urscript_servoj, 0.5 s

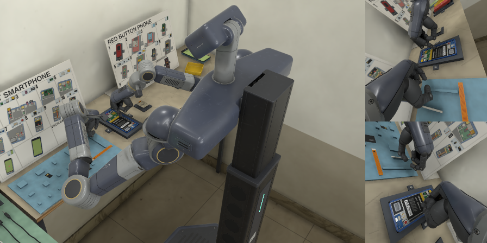R joints 26 53 -64 96 43 -79 13, 512 -20 48, 0 0 -100, 77 63 0, 0, tips 21 44 80, 18 47 124, 6 44 74, -10 40 66, -22 39 60. L joints 48 60 -72 91 77 -70 -28, 516 125 45, 3 -5 -100, -48 88 -6, 6, tips 18 -31 106, 18 -60 108, 7 -44 74, -10 -40 66, -22 -39 59. Torso joints 536. Base. Camera -434 849 1078, 45 -62 -64, -79 -61 4
servoj([0.4471, 0.9218, -1.1092, 1.6828, 0.7575, -1.3706, 0.2229]) # right
rq_move(255) # right
set_thumb([0.021, 0.044, 0.080]) # right
set_index([0.018, 0.047, 0.124]) # right
set_middle([0.006, 0.044, 0.074]) # right
set_ring([-0.010, 0.040, 0.066]) # right
set_little([-0.022, 0.039, 0.060]) # right
servoj([0.8365, 1.0550, -1.2555, 1.5918, 1.3523, -1.2232, -0.4902]) # left
rq_move(240) # left
set_thumb([0.018, -0.031, 0.106]) # left
set_index([0.018, -0.060, 0.108]) # left
set_middle([0.007, -0.044, 0.074]) # left
set_ring([-0.010, -0.040, 0.066]) # left
set_little([-0.022, -0.039, 0.059]) # left
set_torso([0.536])
set_base([0.000, 0.000, 0.0000])

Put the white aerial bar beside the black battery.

servoj([0.4477, 0.9198, -1.1102, 1.6818, 0.7567, -1.3685, 0.2213]) # right
set_thumb([0.021, 0.045, 0.080]) # right
servoj([0.8151, 1.0932, -1.1801, 1.3339, 1.6244, -1.4179, -1.0453]) # left
rq_move(244) # left
set_thumb([0.018, -0.034, 0.106]) # left
set_index([0.018, -0.060, 0.107]) # left
set_middle([0.006, -0.044, 0.074]) # left
set_ring([-0.010, -0.040, 0.067]) # left
set_little([-0.021, -0.039, 0.060]) # left
